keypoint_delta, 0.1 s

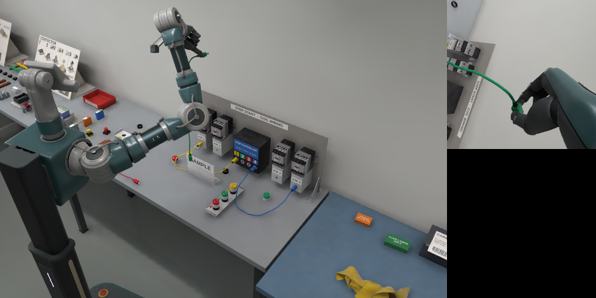R -96 639 1423, 70 71 11, -33 18 93, 4, tips 16 33 124, 16 58 126, 7 45 62, -10 43 55, -22 42 50. Base. Camera 1255, -1 61 80, 100 2 0

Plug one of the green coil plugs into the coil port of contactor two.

R495508496498500507501499498t501514495i503485494m500500500r500500500l500500500
